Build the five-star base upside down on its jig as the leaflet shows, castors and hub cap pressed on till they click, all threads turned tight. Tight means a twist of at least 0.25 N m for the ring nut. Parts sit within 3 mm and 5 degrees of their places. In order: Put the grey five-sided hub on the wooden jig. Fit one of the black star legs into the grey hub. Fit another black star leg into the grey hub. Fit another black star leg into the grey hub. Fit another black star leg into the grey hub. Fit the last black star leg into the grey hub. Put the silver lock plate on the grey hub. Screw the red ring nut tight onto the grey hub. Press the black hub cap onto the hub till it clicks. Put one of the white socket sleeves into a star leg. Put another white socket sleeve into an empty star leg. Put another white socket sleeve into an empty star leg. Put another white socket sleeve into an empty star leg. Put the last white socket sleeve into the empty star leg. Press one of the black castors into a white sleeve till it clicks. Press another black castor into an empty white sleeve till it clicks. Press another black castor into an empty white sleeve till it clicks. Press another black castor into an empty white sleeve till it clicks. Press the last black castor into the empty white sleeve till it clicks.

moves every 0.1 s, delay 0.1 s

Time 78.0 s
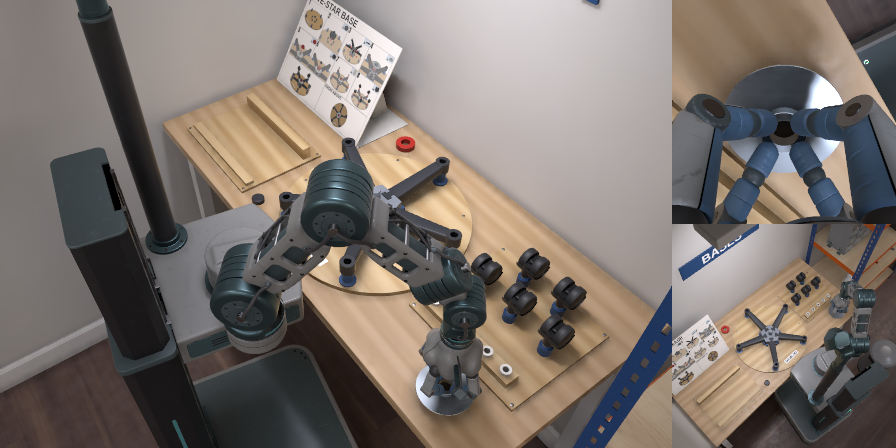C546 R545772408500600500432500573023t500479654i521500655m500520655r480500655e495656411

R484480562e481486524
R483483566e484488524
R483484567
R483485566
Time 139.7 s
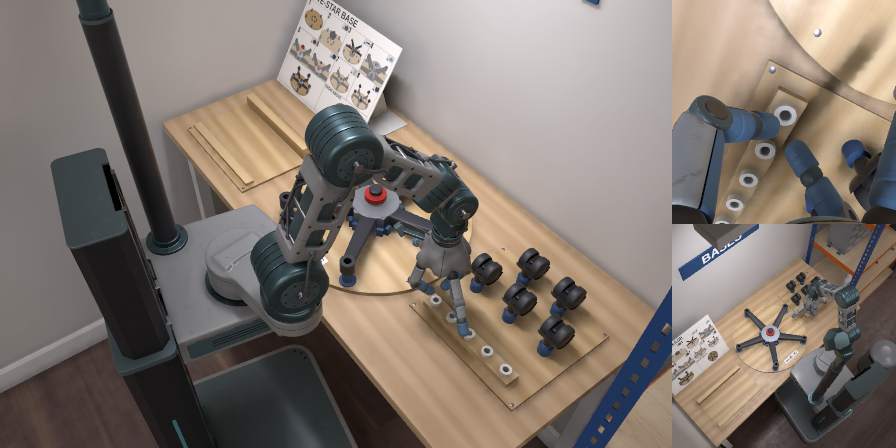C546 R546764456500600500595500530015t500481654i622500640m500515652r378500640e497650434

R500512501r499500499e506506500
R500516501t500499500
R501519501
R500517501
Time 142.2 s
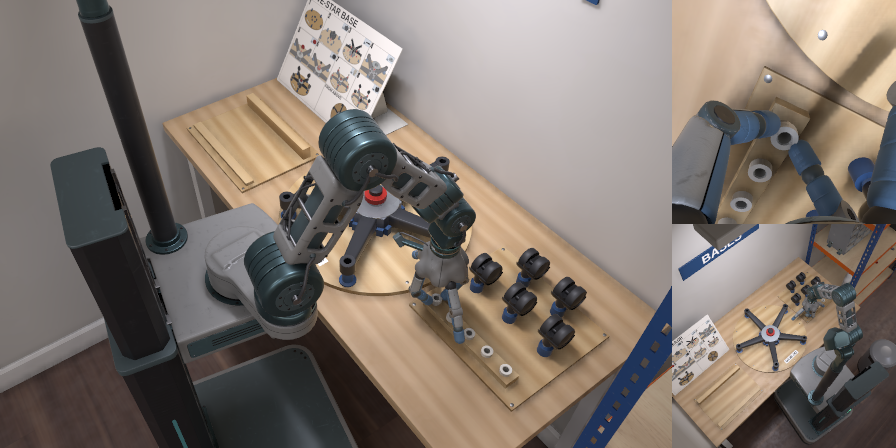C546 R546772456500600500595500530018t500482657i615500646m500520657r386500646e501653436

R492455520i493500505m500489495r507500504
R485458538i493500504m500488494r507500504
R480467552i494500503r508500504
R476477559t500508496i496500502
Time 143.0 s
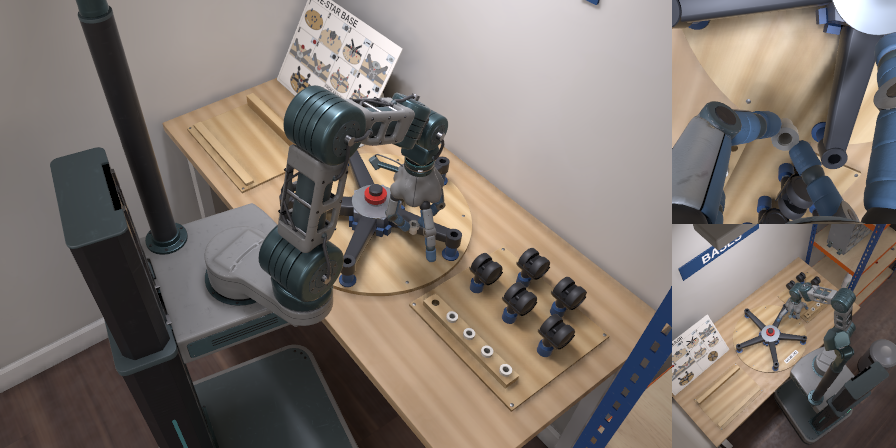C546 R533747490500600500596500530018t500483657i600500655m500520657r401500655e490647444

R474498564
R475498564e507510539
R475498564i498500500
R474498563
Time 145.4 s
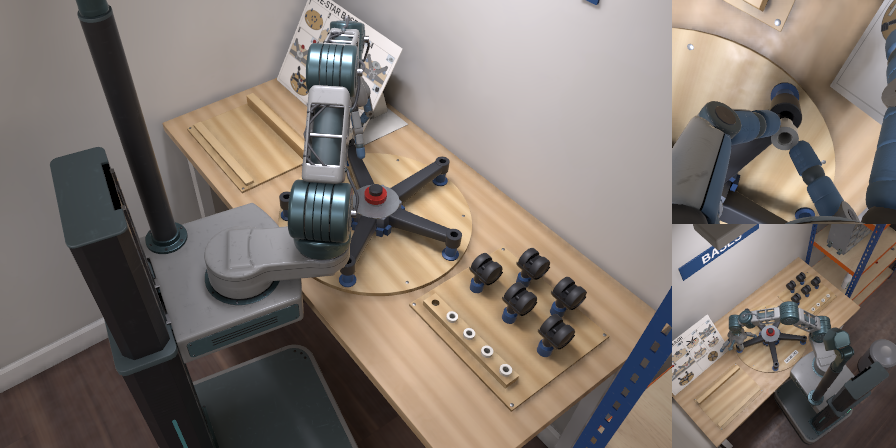C546 R499754576499600500595501530020t500482658i608500650m500521657r392500650e493666508

R500512500
R499512500
R500510500
R500505500
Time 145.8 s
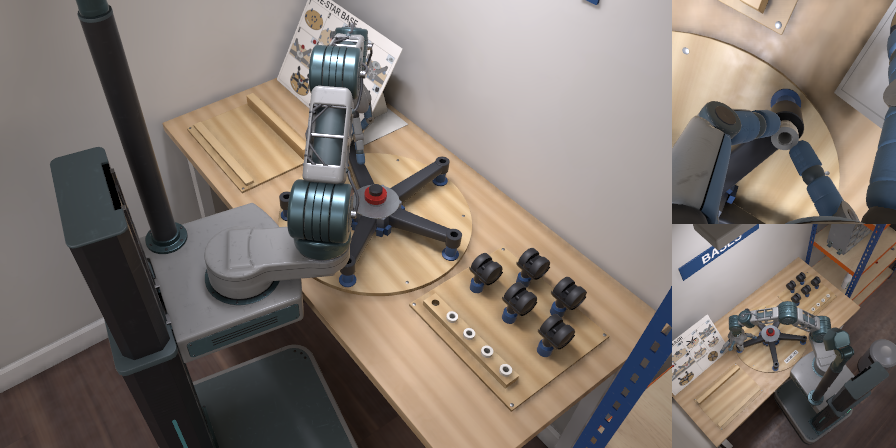C546 R499759576496600500595503530020t500482658i608500650m500520657r392500650e494667509

hold
hold
Rt500502499m500497499
Rt500499500m500499500
Rt500498500m500502500
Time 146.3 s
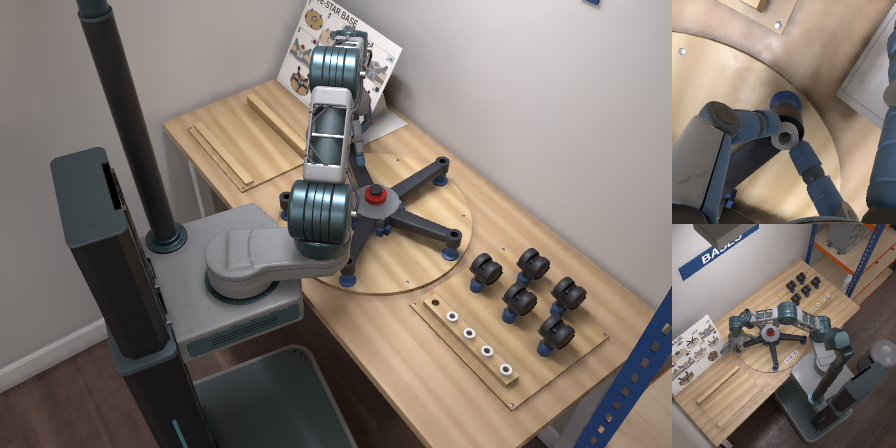C546 R499760576496600500595503530020t500482658i608500650m500520657r392500650e494668509

Rt500496500m500504500
Rt500489500i504500497m500510500r496500497
Rt500491499i510500493m500508500r490500493
Rt500495499i511500493m500504500r489500492
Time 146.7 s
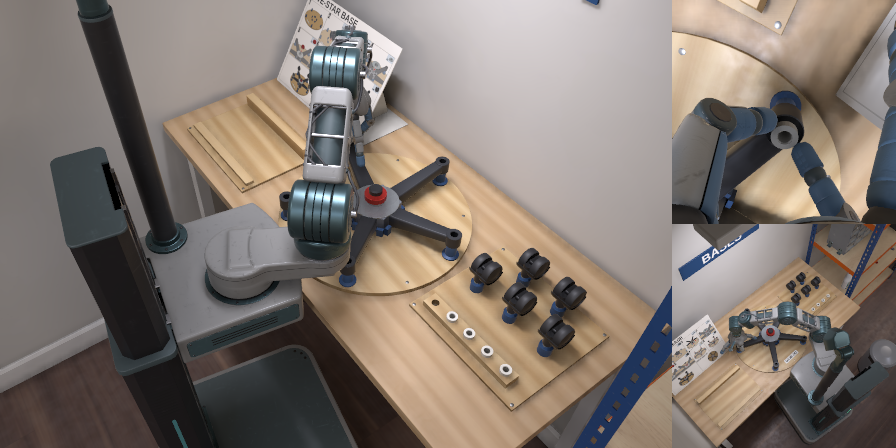C546 R499760576496600500595503530030t500476658i609500649m500525657r391500649e494668509

Ri510500492r491500493
R500496500500500499500i507500494r493500494
R500488500500500497500r495500496
R501477494500500496500
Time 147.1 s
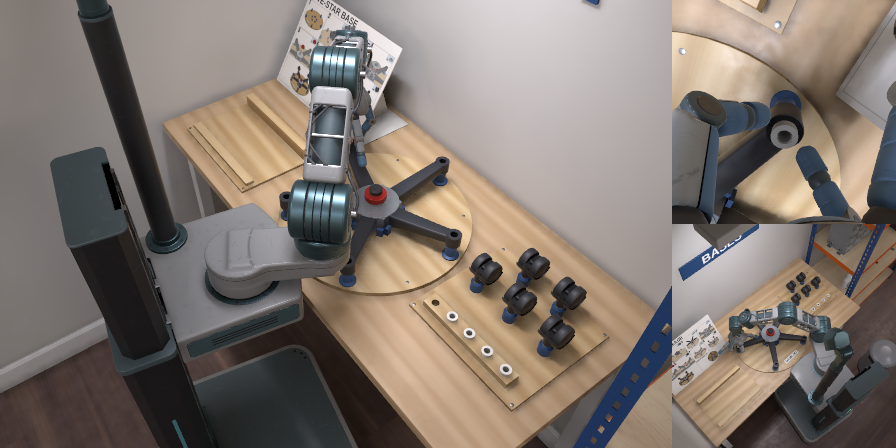C546 R499760576497600500595503530039t500471657i621500640m500529657r379500641e494667509

R506469485
R513470469i501500499
R521480453
R524490442
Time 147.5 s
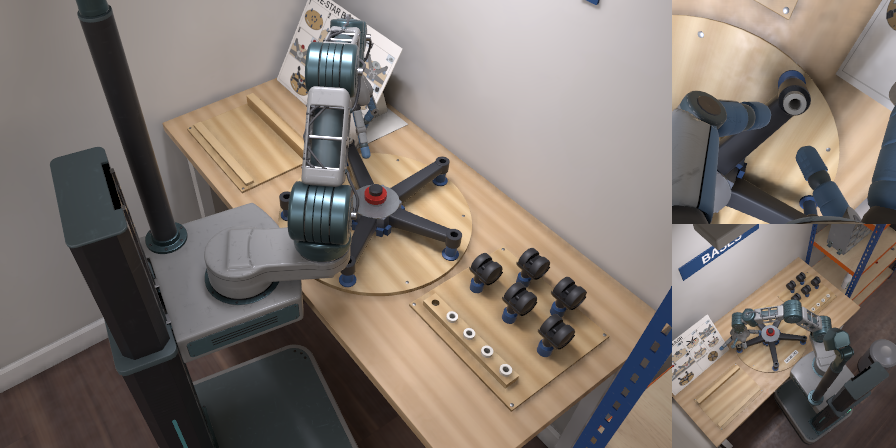C546 R502749570500600500595499530039t500471657i623500639m500529657r376500638e493661501

R526497439
R526502439
R526506439
R525507439
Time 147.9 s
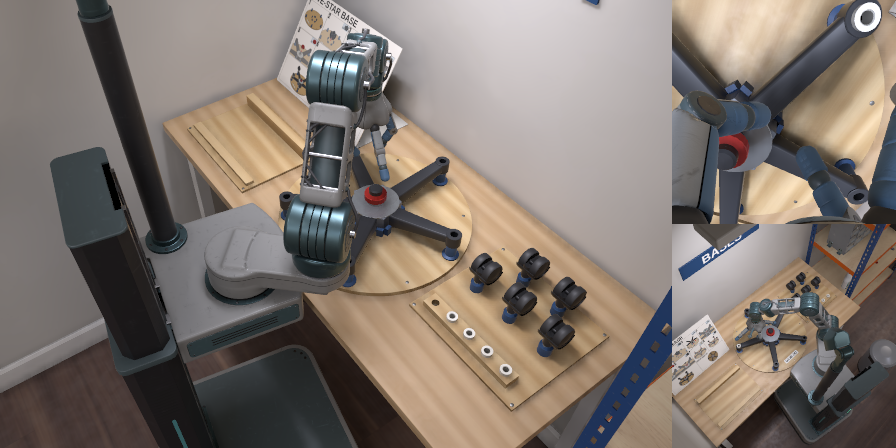C546 R512747545500600501595499530039t500471657i624500638m500529657r376500638e495653480

R525507440
R525507440
R526507440
R526507439e497498463
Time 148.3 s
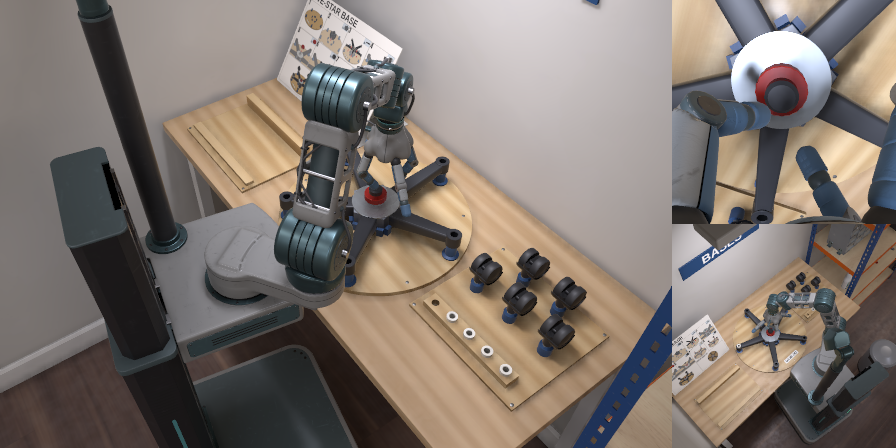C546 R523750519500600501595500530039t500471657i624500638m500529657r376500638e495649462

R526507440e497500466
R525507440
R525507440
R525507440
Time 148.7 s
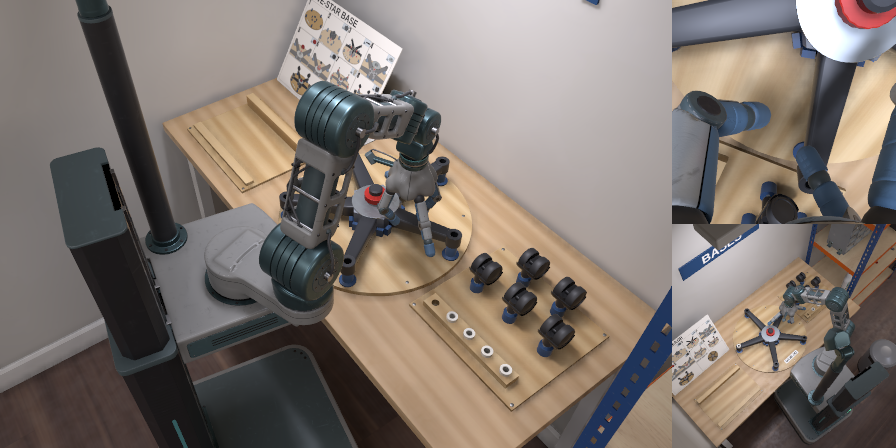C546 R534753493500600501595500530039t500471657i624500638m500529657r376500638e494649447

R526507439
R526509440
R525511441
R523512445
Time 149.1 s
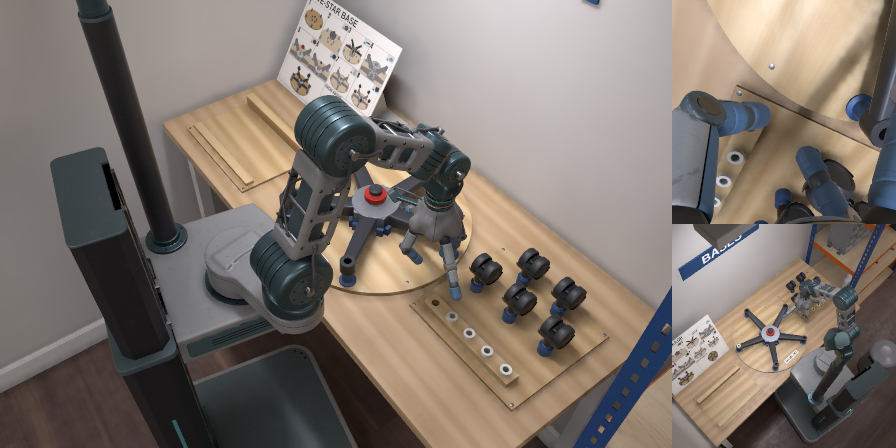C546 R544756468500600501595500530039t500471657i624500638m500529657r376500638e494649437

R520513452
R515514465
R509514479
R504510491
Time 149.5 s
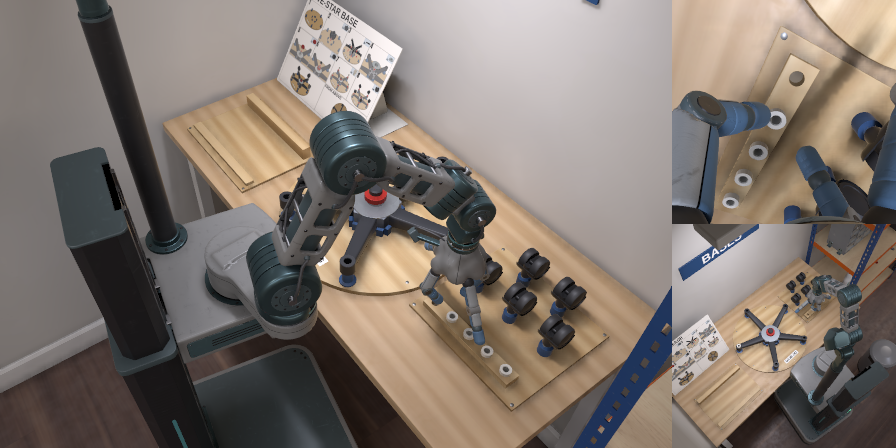C546 R553762448499600501595500530039t500471657i624500638m500529657r376500638e499651431

R501504497
hold
R500500500
hold
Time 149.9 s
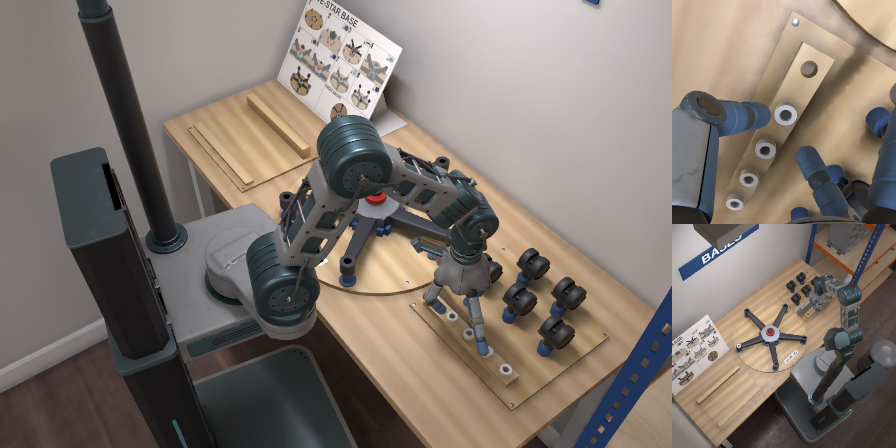C546 R554764445500600500595500530039t500471657i624500638m500529657r376500638e501652430

R500503501
R500509502e503506500
R500515502
R500518501
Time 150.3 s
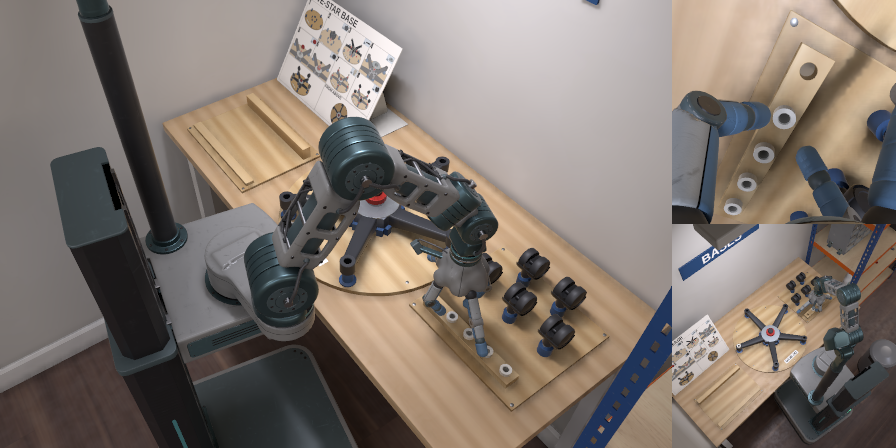C546 R554767446500600500595500530039t500471657i624500638m500529657r376500638e501653430

R500518501
R500516501
R500510500
R500504500
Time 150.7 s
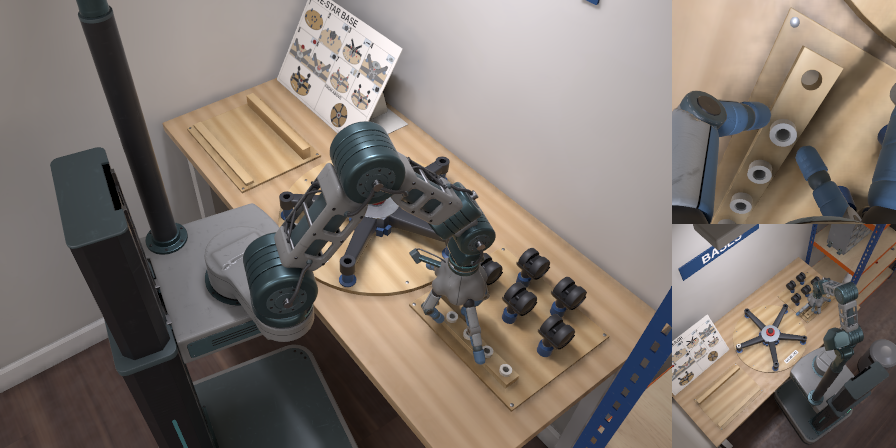C546 R554774446500600500595500530039t500471657i624500638m500529657r376500638e506656432

hold
hold
Rt500504500m500496500
hold
Rt500504500m500496500
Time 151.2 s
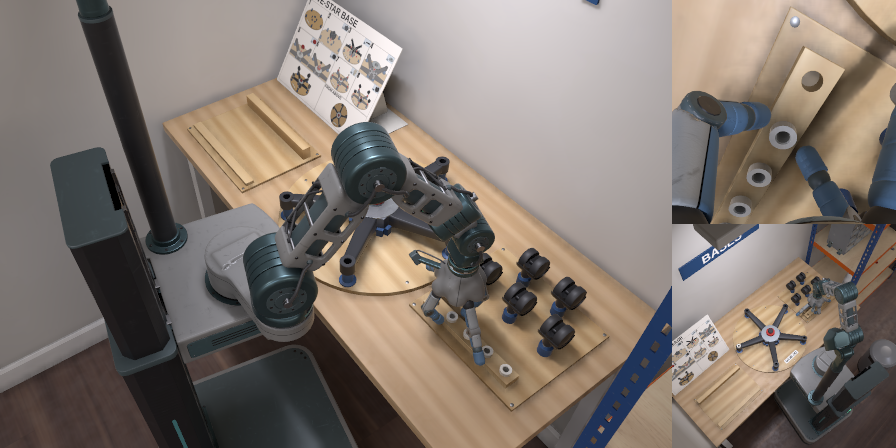C546 R554774446500600500595500530037t500472657i624500638m500528657r376500638e506657432

Rt500504500m500496500
Rt500504500m500496500
Rt500504500m500496500
Rt500504500m500495500
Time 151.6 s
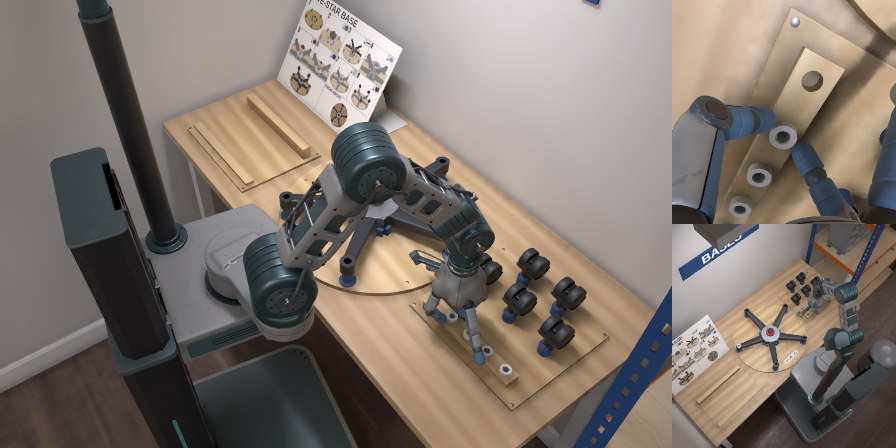C546 R554774446500600500595500530027t500478657i624500638m500523657r376500638e506657432

Rt500502500
Rt500499500m500495500
Rt500503499m500497499
Rt500506497i498500502m500493496r502500502
Rt500507497i494500505m500492495r506500505
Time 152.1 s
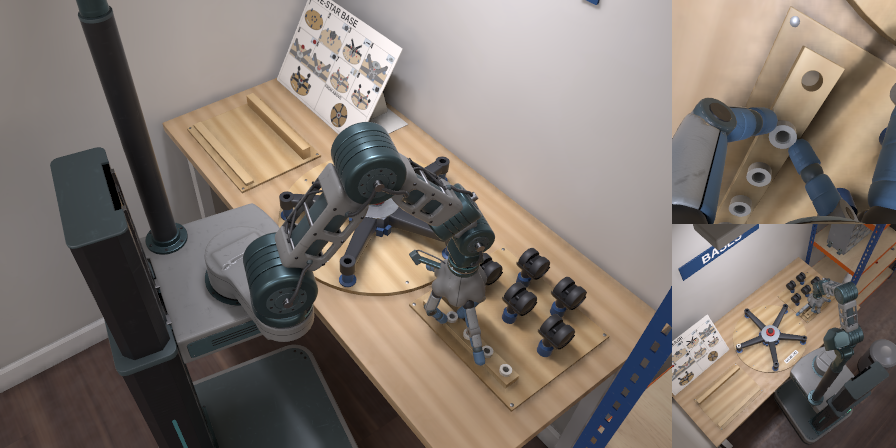C546 R554774446500600500595500530022t500479658i624500638m500519658r376500638e506657432

R500499500i493500506r507500506
R500490500t500507497i493500506m500490495r507500506
R499479501t500508497i493500505m500489495r507500505
R494466506t500507497i493500505m500490495r507500505
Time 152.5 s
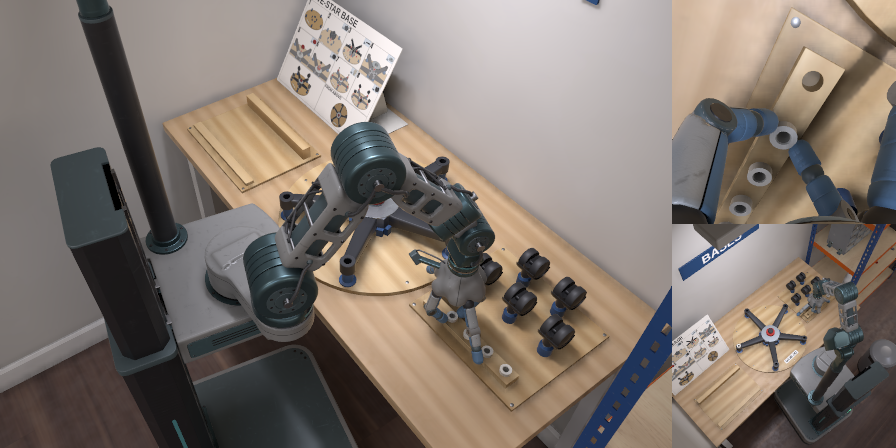C546 R554773446500600500595500530019t500481657i617500644m500519657r383500644e505656431

R486459513i493500505r507500505
R471461525i493500505m500489495r507500505
R457470536i493500505r507500504
R450480543t500507497i496500502r504500502
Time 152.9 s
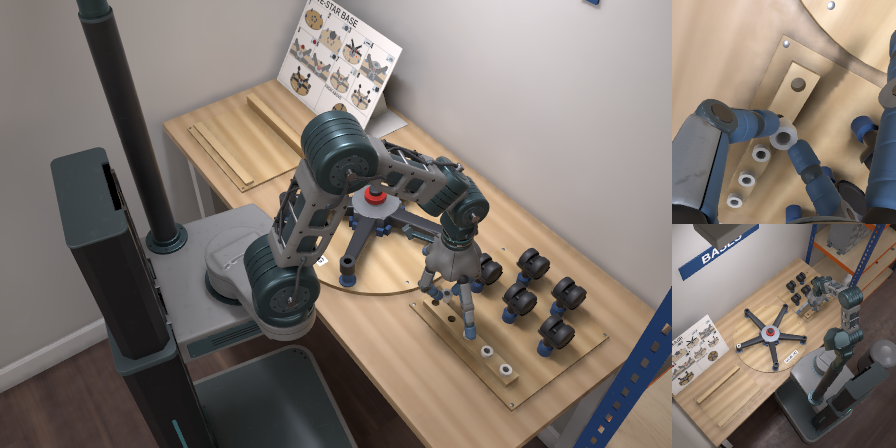C546 R548758451501600500595499530019t500481657i609500650m500519657r391500650e493649430

R448488545i499500500r502500501
R446494546i501500499r504500502
R446497546i497500501r505500502
R446499546i495500503r504500502
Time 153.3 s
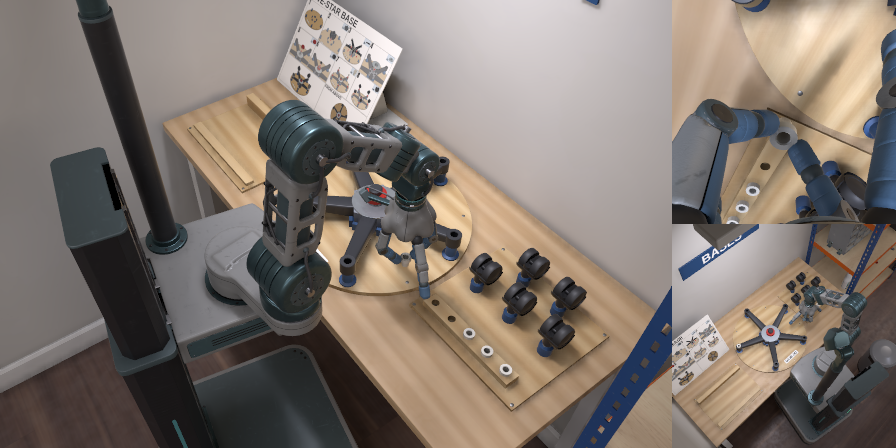C546 R526751470501600500595499530019t500481657i606500652m500519657r396500653e480645431

R446499547r504500502
R445499547i496500502r503500502e502500515
R446499547e503501522
R445499546
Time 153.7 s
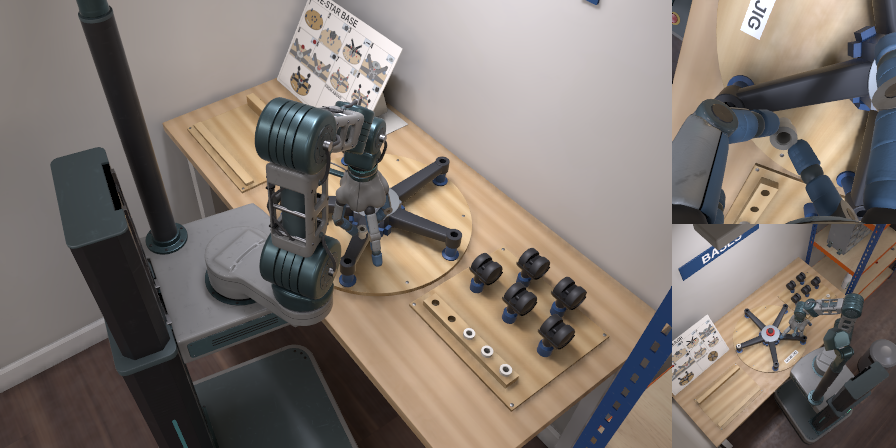C546 R504751489501600500595499530019t500481657i601500655m500519657r401500655e480644434

R446499547
R446500547i498500501r499500499
R446501546
R451503542e500504545
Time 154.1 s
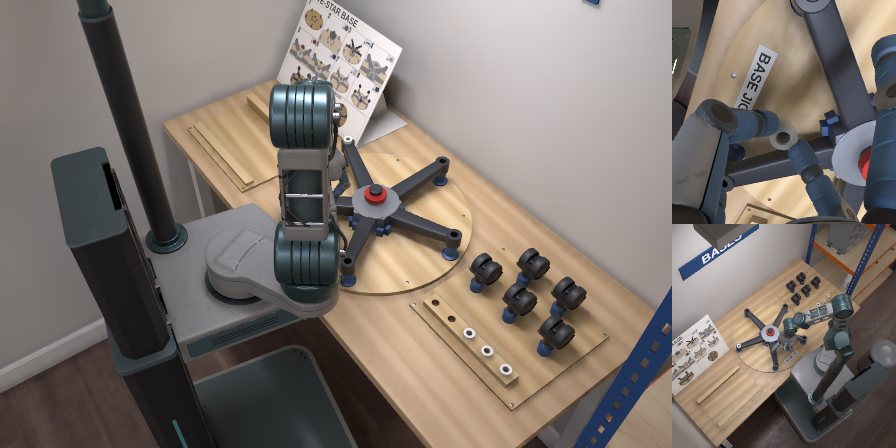C546 R481750508501600499596499530019t500481657i599500655m500519657r402500656e481645448

R458505536i499500500r501500500e498503542
R471506525
R482507514
R492505506
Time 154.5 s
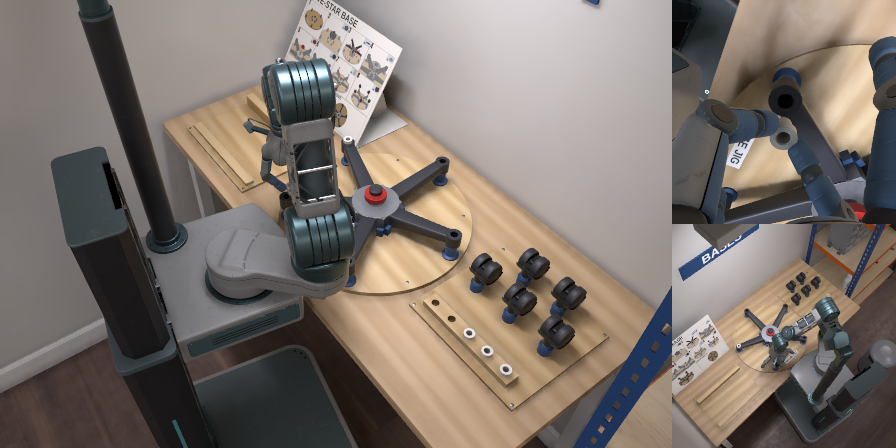C546 R464752524501600499595499530019t500481657i597500656m500519657r402500656e480647465

hold
hold
hold
R501504499500500502500
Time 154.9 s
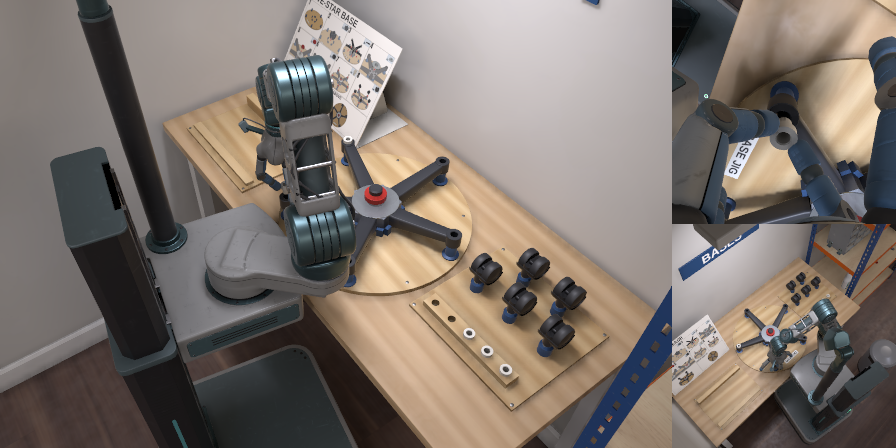C546 R462753525501600500595499530019t500481657i597500656m500519657r403500656e479648468

R501508499
R501511499500500502500
R500511500
R500512500
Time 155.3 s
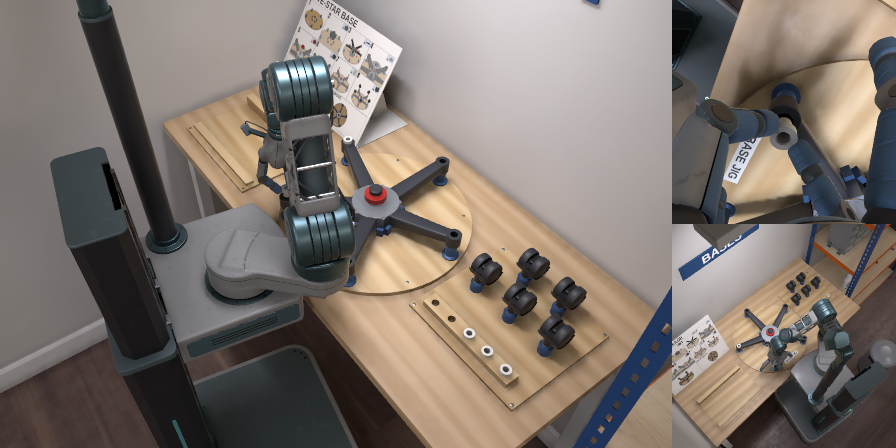C546 R462756525498600500595502530019t500481657i597500656m500519657r403500656e479648469

R500512499
R500507499
R500502500
hold
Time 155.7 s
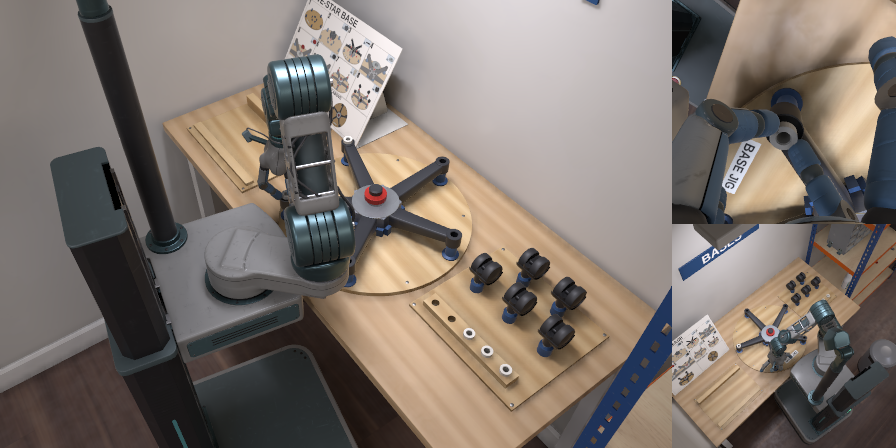C546 R462760525498600500595502530019t500481657i597500656m500519657r403500656e479649471

hold
Rt500504499m500495498
Rt500501500m500501500
Rt500498500m500502500
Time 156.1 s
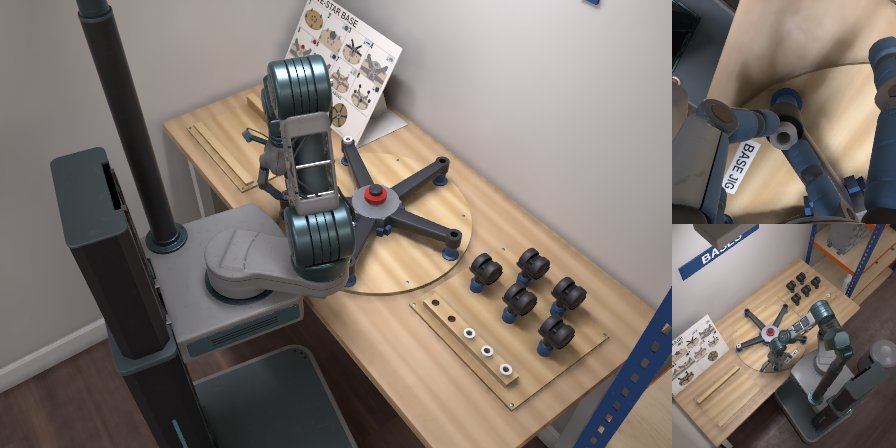C546 R462760525498600500595502530019t500481657i597500656m500519657r403500656e479649471

Rt500496500m500504500
Rt500491500i508500496m500508500r492500496
Ri517500490r483500490
Ri518500489r482500489
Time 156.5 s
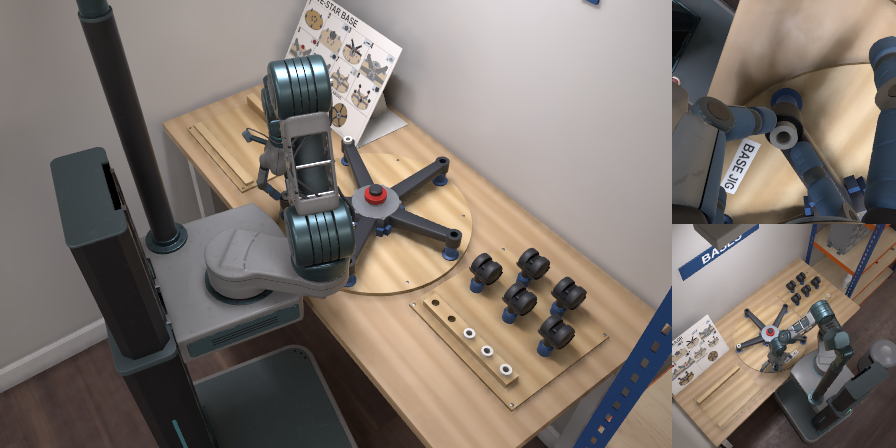C546 R462760525498600500595502530028t500476657i598500655m500523657r401500655e479649471

Ri517500488r483500489
R500495500500500499500i512500491r488500491
R500486500500500498500
R504475496500500498500i505500496r496500496
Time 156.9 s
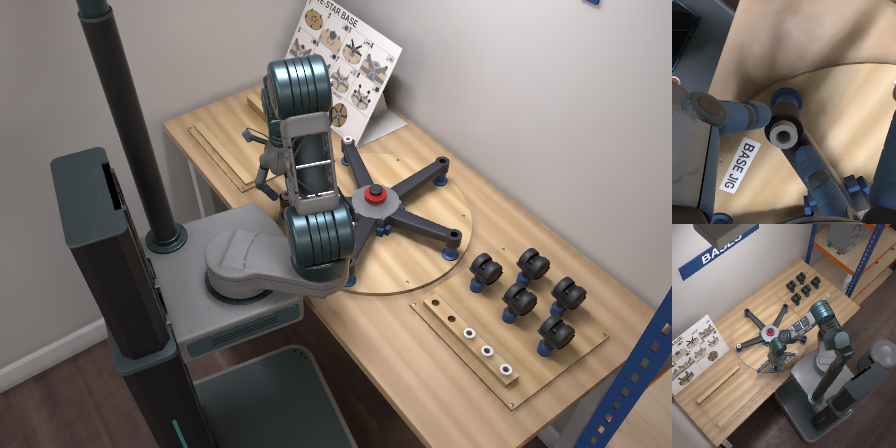C546 R462760525498600500595502530038t500471658i619500642m500528657r380500642e479649471

R511465489
R524465478
R539475466
R548489457
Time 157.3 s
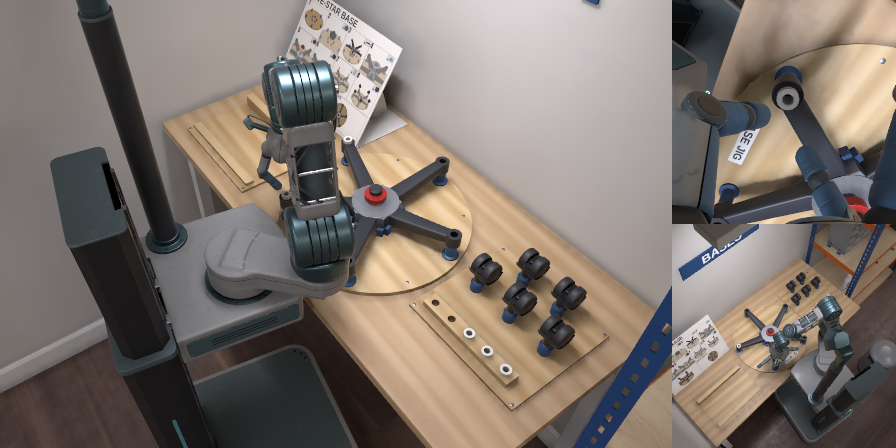C546 R467747520500600500595500530038t500471658i624500638m500528657r376500639e482646459

R551499453
R551505453
R551509454
R551511454
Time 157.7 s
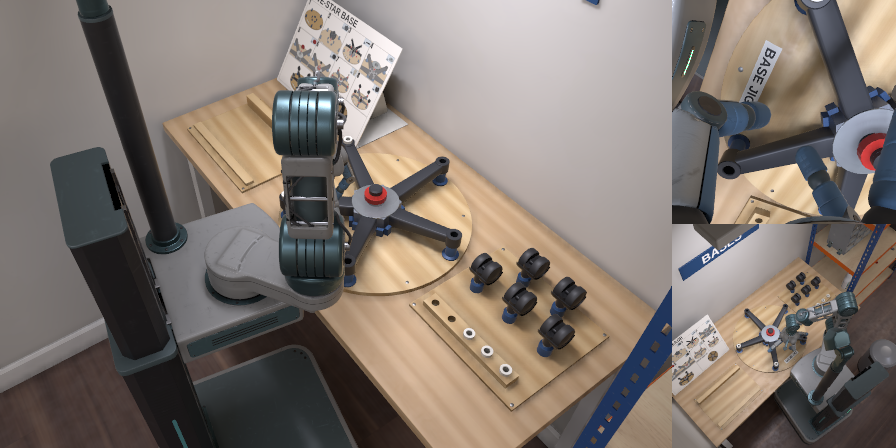C546 R488745501499600501595500530038t500471658i624500638m500528657r376500638e483644438

R551511454
R551511454
R551511454
R551512454
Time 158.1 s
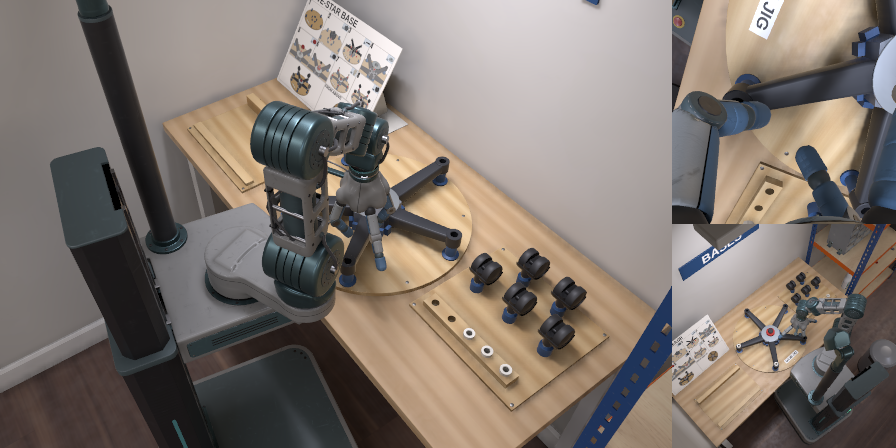C546 R509749482499600500595501530038t500471658i624500638m500528657r376500638e478644430

R552511454
R552511454e518506500
R552512454499500498500
R551513454
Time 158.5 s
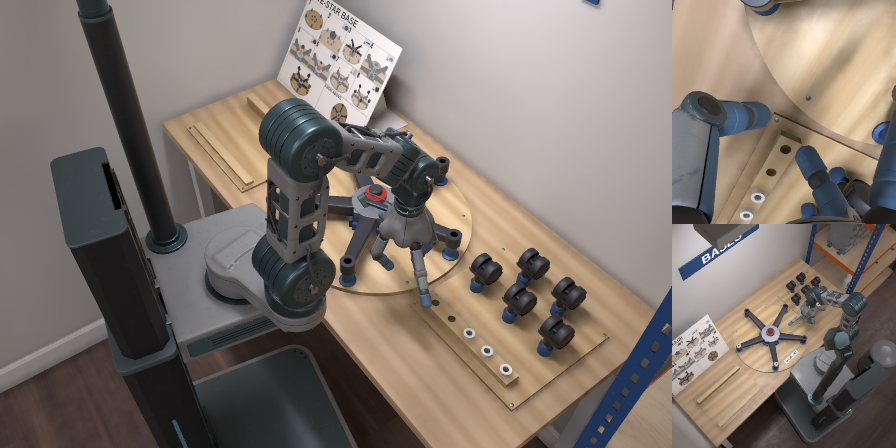C546 R530754463499600500595501530038t500471658i624500638m500528657r376500638e483645431

R552513456
R549514458
R543514461
R534513471
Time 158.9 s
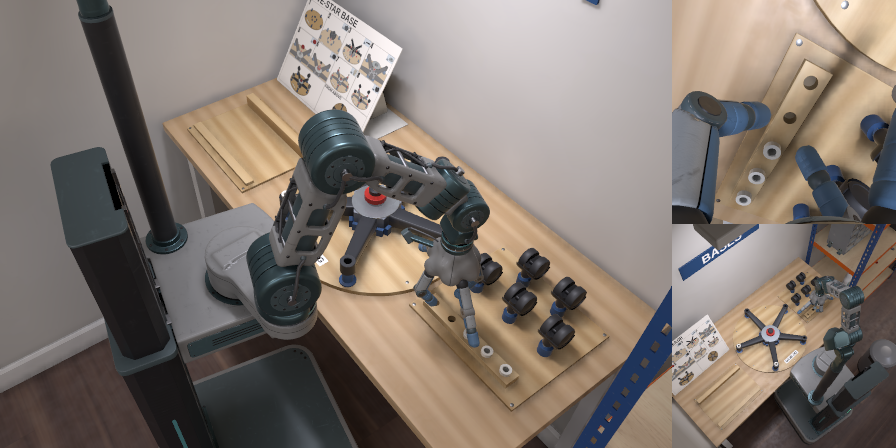C546 R551759444499600500595501530038t500471658i624500638m500528657r376500638e496650429

R522512482
R512509491
hold
R502501500
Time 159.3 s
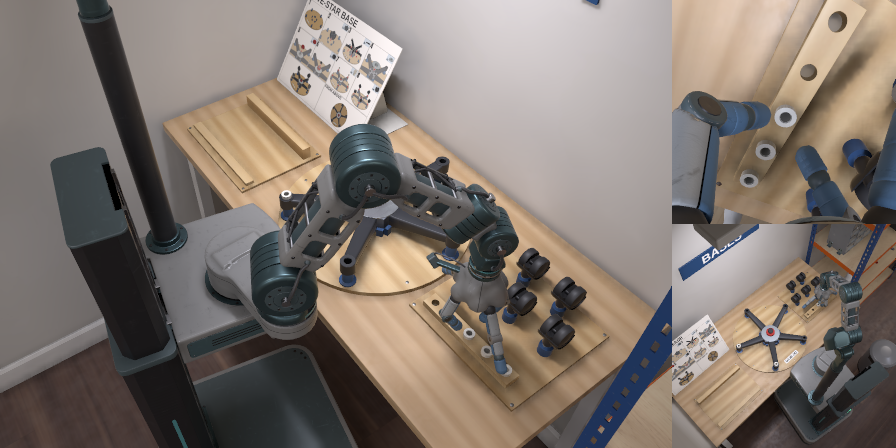C546 R561764435500600500595500530038t500471658i624500638m500528657r376500638e505654427

hold
hold
R500506501
R499512502
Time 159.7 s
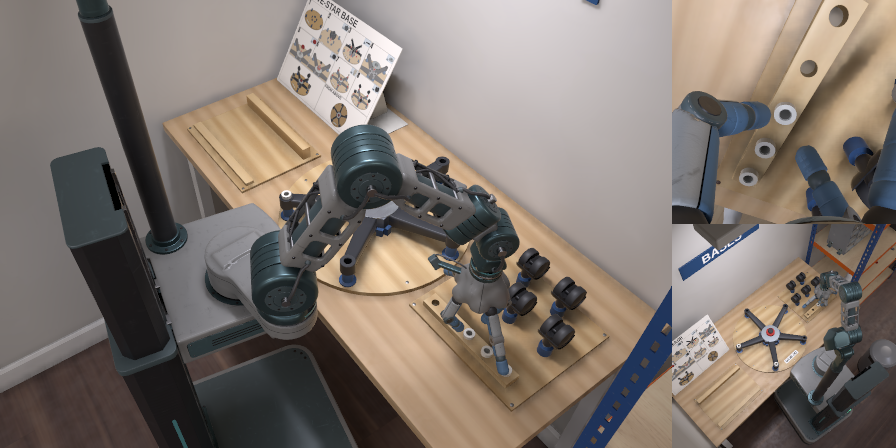C546 R561764435500600500595500530038t500471658i624500638m500528657r376500638e505654427

R500517502
R500518501
R500517500
R500513500
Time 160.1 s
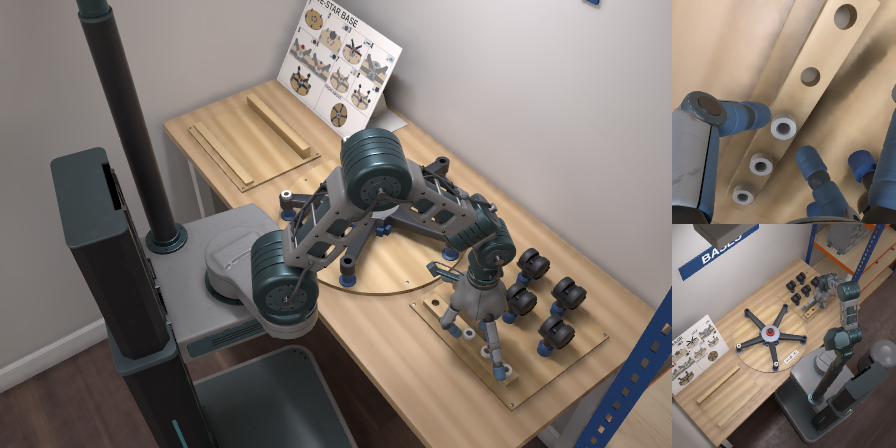C546 R561772435500600500595500530038t500471658i624500638m500528657r376500638e509656428

R500507500
hold
hold
Rt500505500m500496500
hold
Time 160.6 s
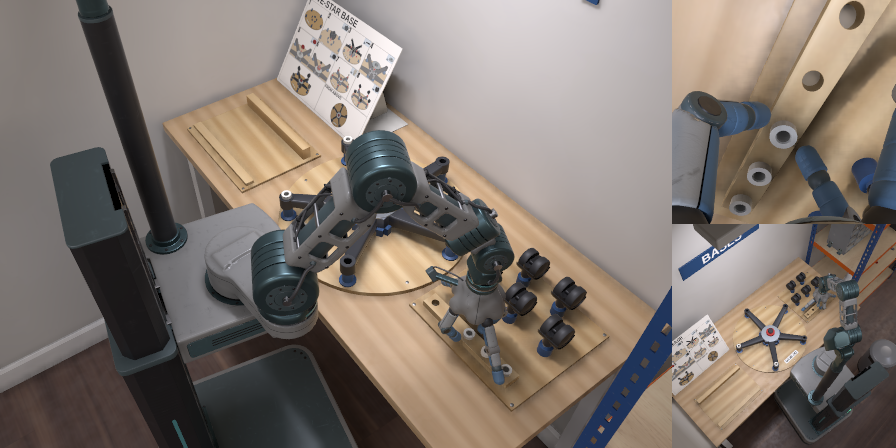C546 R561774435500600500595500530038t500471658i624500638m500528657r376500638e511658428

Rt500505500m500496500
Rt500505500m500496500
Rt500505500m500496500
Rt500505500m500496500
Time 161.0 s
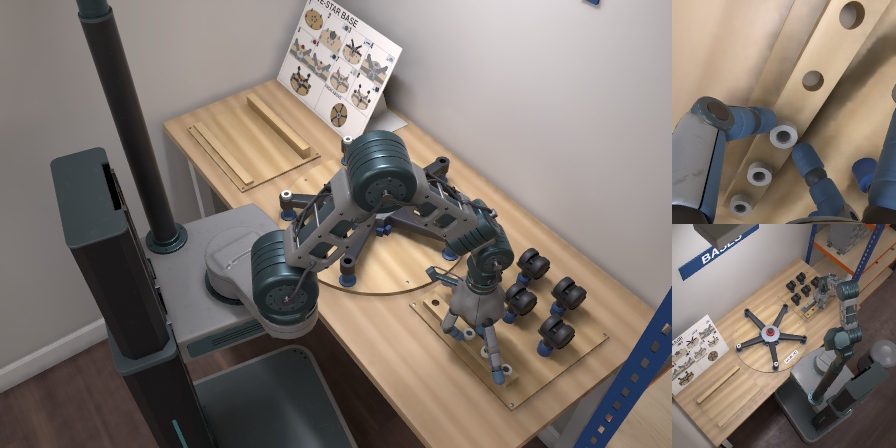C546 R561774435500600500595500530026t500478658i624500638m500523657r376500638e511658428

Rm500496500
Rt500500499m500496500
Rt500503498m500499499
Rt500507497i498500502m500495497r501500501
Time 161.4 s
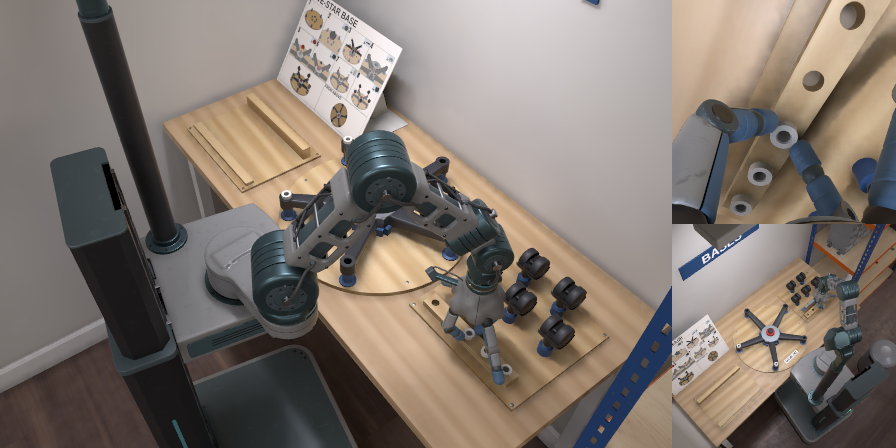C546 R561774435500600500595500530022t500480658i624500638m500520658r376500638e510658428

Rt500508497i494500505m500493496r505500505
Ri493500506r507500506
R501499501t500508497i493500506m500492497r507500506
R501491501t500509496i493500505m500491496r507500505
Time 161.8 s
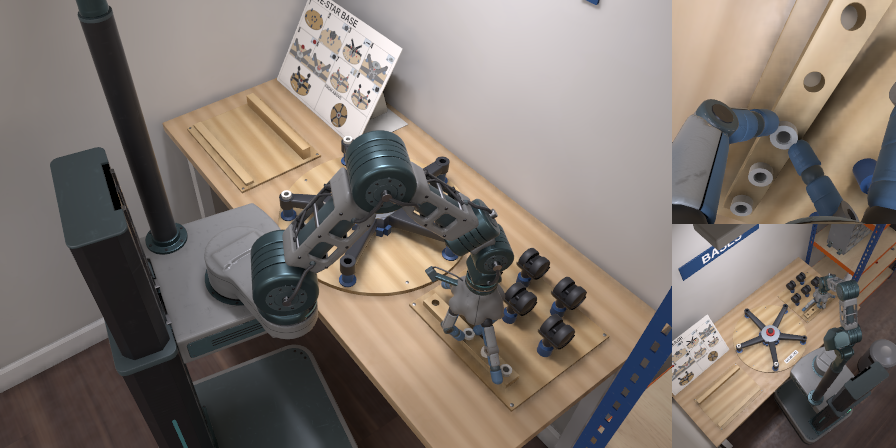C546 R561774435500600500595500530020t500481658i618500643m500519656r381500643e511658428

R501480502t500510496i493500505m500491496r507500505
R500466508t500507497i493500505m500491496r507500505
R499458518t500504499i493500505m500495498r507500505e479488503
R499461538t500503499r505500503
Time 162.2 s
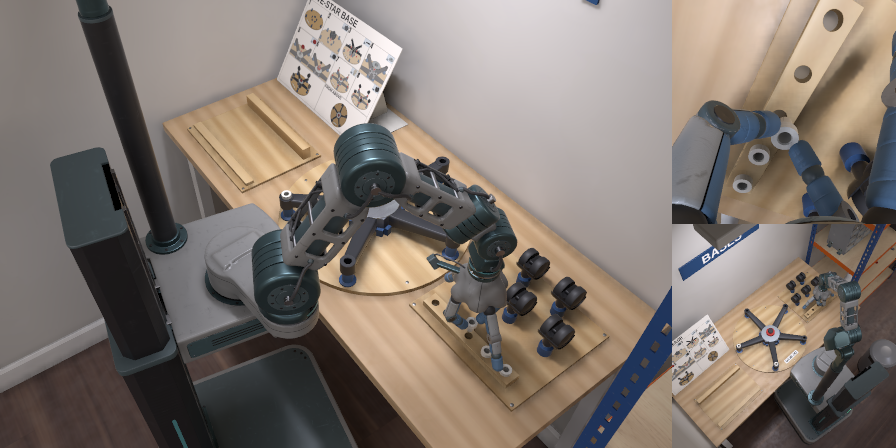C546 R561764437501600500595499530019t500482657i610500649m500520657r389500649e506654428

R499470555t500504498i498500501m500493497r502500501
R500480567t500505497m500492496r501500500
R499488570t500506497i499500500m500491496r504500502
R498494569t500507497i496500502m500489495r505500503
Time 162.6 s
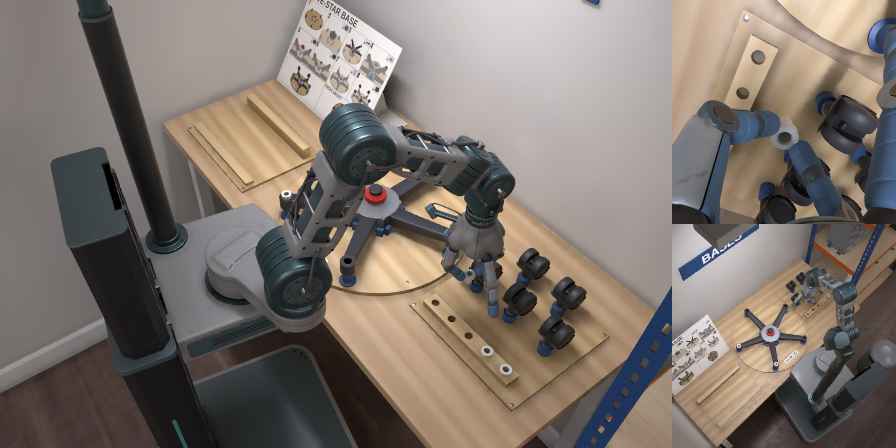C546 R561752461501600500595500530019t500482657i607500651m500520657r393500651e502651436

R498497570i495500503m500488495r506500503
R498498571i494500503r505500503
R499498570r504500502e513510537
R499499570r504500502
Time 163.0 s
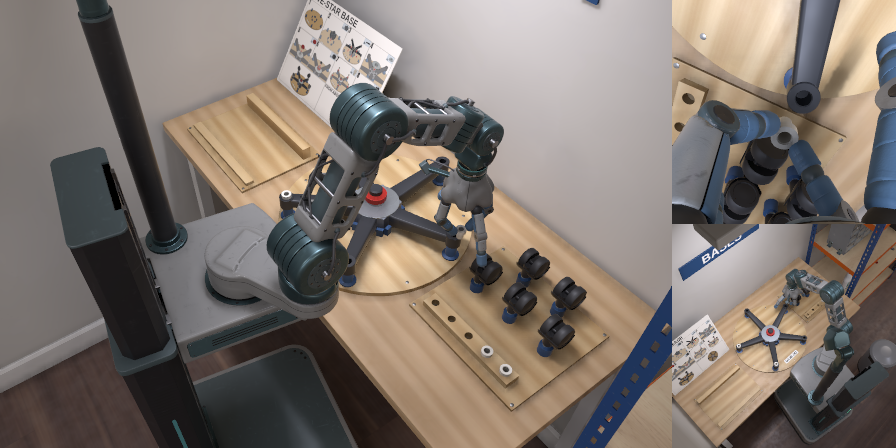C546 R560751490500600499595500530019t500482657i601500654m500520657r400500655e507652451

R499499569501500500500i497500501r502500501
R499499570
R499499570
R499499569
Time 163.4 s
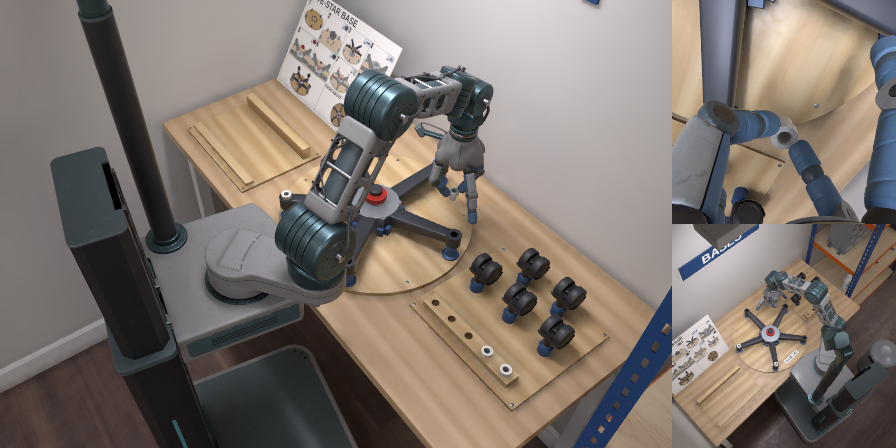C546 R560750520500600499595500530019t500482657i598500656m500520657r402500656e513657469

R498500568
R498502562
R499504553
R500506537
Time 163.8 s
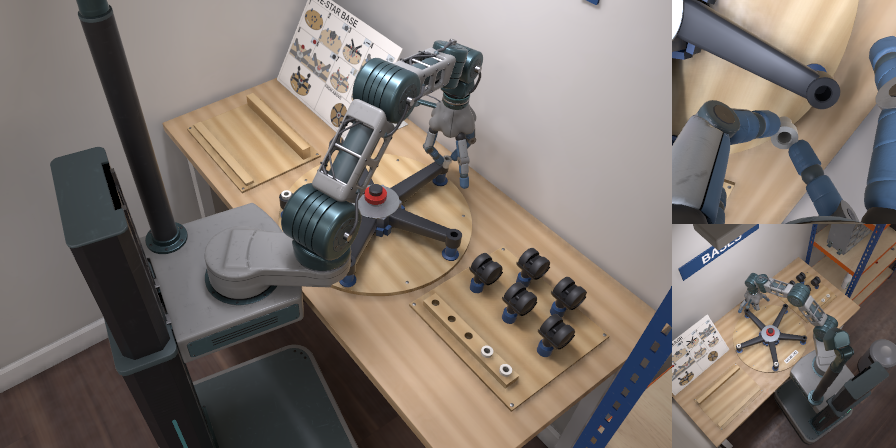C546 R559751547500600499595500530019t500482657i597500656m500520657r402500656e517665490

R500507523t500506497m500490495r501500500
R500504510t500505498m500492496
Rt500503499i503500499m500495498r498500499
Ri506500497r494500497
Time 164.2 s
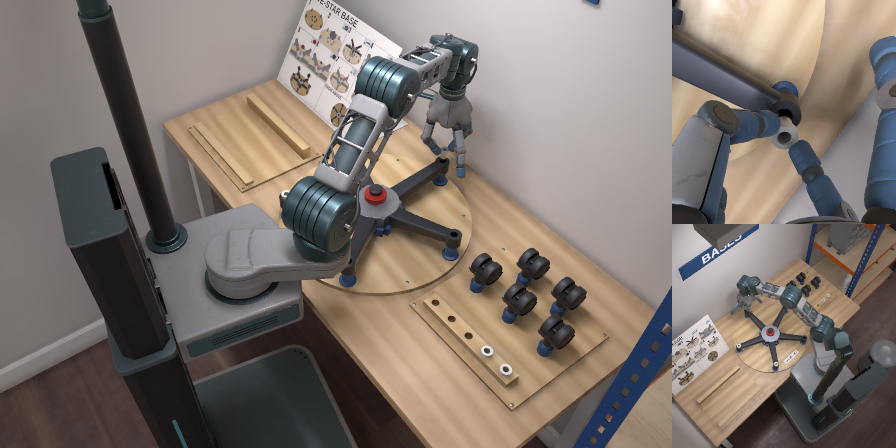C546 R559753556500600500595500530019t500482657i597500656m500520657r403500656e518670500

R500500499i508500496r492500496
R500501499i507500496r492500496
R499504499501500499500
R499508500501500498500e499504497
